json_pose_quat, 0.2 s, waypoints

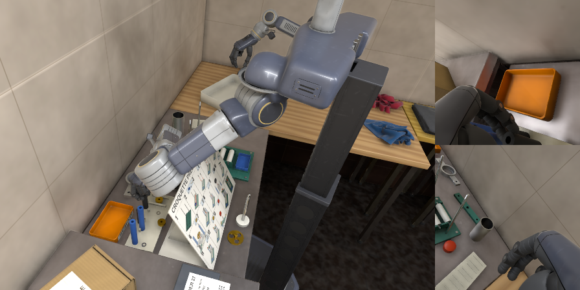R 422 -400 1158, 0 0 -100, 71 70 0, 27, tips 15 26 124, 24 68 126, 6 68 125, -10 40 66, -22 39 60. L 399 307 906, -16 7 -98, -38 -93 0, 11, tips 15 -33 124, 23 -59 125, 6 -59 125, -10 -43 56, -22 -42 51. Base. Camera -123 825 1744, 34 -69 -63, -85 -52 10
{"right": {"position": [0.422, -0.400, 1.158], "rotation": [0.002, -0.385, -0.923, -0.001], "gripper": 0.027, "thumb": [0.015, 0.026, 0.124], "index": [0.024, 0.068, 0.126], "middle": [0.006, 0.068, 0.125], "ring": [-0.010, 0.040, 0.066], "little": [-0.022, 0.039, 0.060]}, "left": {"position": [0.399, 0.307, 0.906], "rotation": [0.017, -0.978, 0.191, 0.085], "gripper": 0.011, "thumb": [0.015, -0.033, 0.124], "index": [0.023, -0.059, 0.125], "middle": [0.006, -0.059, 0.125], "ring": [-0.010, -0.043, 0.056], "little": [-0.022, -0.042, 0.051]}, "base": [0.000, 0.000, 0.000]}

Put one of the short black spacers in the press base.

{"right": {"rotation": [0.001, -0.385, -0.923, -0.002], "thumb": [0.015, 0.025, 0.124], "little": [-0.021, 0.039, 0.060]}, "left": {"position": [0.409, 0.291, 0.941], "rotation": [0.019, -0.975, 0.206, 0.084], "gripper": 0.000, "thumb": [0.016, -0.044, 0.120], "index": [0.022, -0.053, 0.123], "middle": [0.006, -0.052, 0.122], "ring": [-0.011, -0.042, 0.056], "little": [-0.021, -0.042, 0.051]}}
